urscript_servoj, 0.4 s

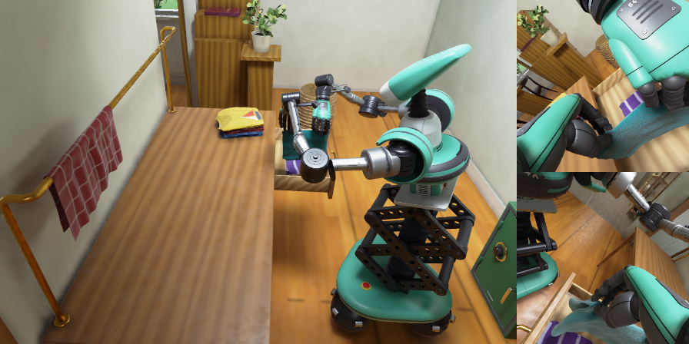R joints 83 20 -48 96 99 -100 -46, 455 14 926, 1 0 -100, -48 88 -1, 0, tips 14 36 124, 28 50 125, 4 54 127, -13 48 122, -27 49 109. L joints 98 42 -66 94 92 -72 -11, 582 75 926, 0 0 -100, -48 88 0, 1, tips 16 -35 124, 23 -51 126, 6 -50 126, -12 -47 122, -28 -49 109. Torso joints 137. Base. Camera -64 1365 1737, 43 -68 -59, -84 -55 2
servoj([1.4491, 0.3522, -0.8391, 1.6669, 1.7247, -1.7443, -0.8033]) # right
rq_move(254) # right
set_thumb([0.014, 0.036, 0.124]) # right
set_index([0.028, 0.050, 0.125]) # right
set_middle([0.004, 0.054, 0.127]) # right
set_ring([-0.013, 0.048, 0.122]) # right
set_little([-0.027, 0.049, 0.109]) # right
servoj([1.7046, 0.7279, -1.1595, 1.6404, 1.6079, -1.2574, -0.1973]) # left
rq_move(253) # left
set_thumb([0.016, -0.035, 0.124]) # left
set_index([0.023, -0.051, 0.126]) # left
set_middle([0.006, -0.050, 0.126]) # left
set_ring([-0.012, -0.047, 0.122]) # left
set_little([-0.028, -0.049, 0.109]) # left
set_torso([0.137])
set_base([0.000, 0.000, 0.0000])

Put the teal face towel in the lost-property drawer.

servoj([1.3822, 0.3589, -0.8263, 1.6841, 1.7340, -1.6954, -0.8222]) # right
rq_move(255) # right
set_thumb([0.018, 0.067, 0.111]) # right
set_index([0.020, 0.036, 0.118]) # right
set_middle([0.005, 0.042, 0.121]) # right
set_ring([-0.012, 0.047, 0.121]) # right
servoj([1.7091, 0.7301, -1.1900, 1.6551, 1.5763, -1.3000, -0.1858]) # left
rq_move(255) # left
set_thumb([0.019, -0.065, 0.110]) # left
set_index([0.019, -0.032, 0.117]) # left
set_middle([0.005, -0.041, 0.121]) # left
set_base([0.000, 0.000, -0.0004])
